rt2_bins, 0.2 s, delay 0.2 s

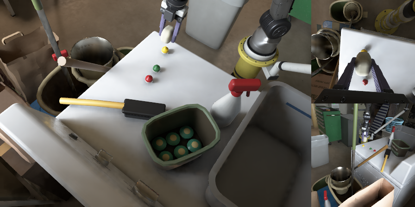R 427 23 1010, 9 -2 -100, -78 63 -8, 42. Camera 591 666 1637, -11 -49 -86, -99 13 5

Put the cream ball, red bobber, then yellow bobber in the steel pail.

0 152 112 125 123 125 154 136
